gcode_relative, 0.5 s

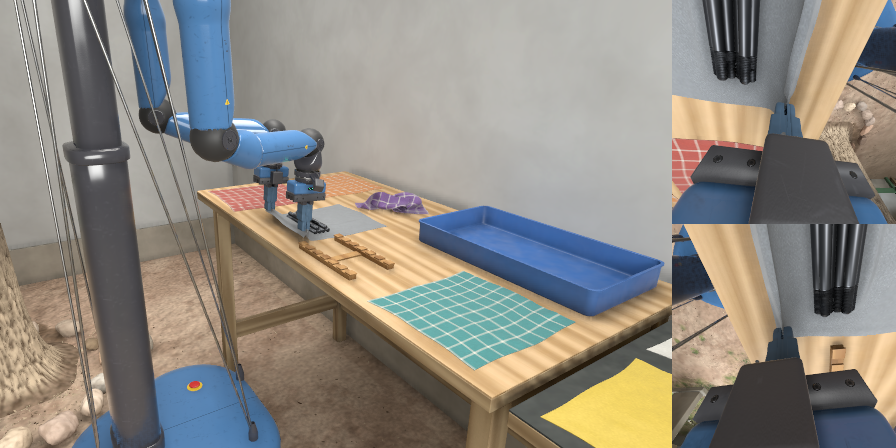R 350 -99 41, -8 0 -100, 100 0 -8, 2. L 351 115 40, -8 0 -100, -100 0 8, 2. Base. Camera -265 -1200 478, 52 79 -32, 84 -54 1

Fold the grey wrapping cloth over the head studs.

T1 G91 G1 X22.0 Y-0.5 Z18.2 A0.4 B9.4 C0.0 S0.0
T2 G91 G1 X22.0 Y-0.4 Z18.4 A0.1 B9.4 C-0.1 S0.0
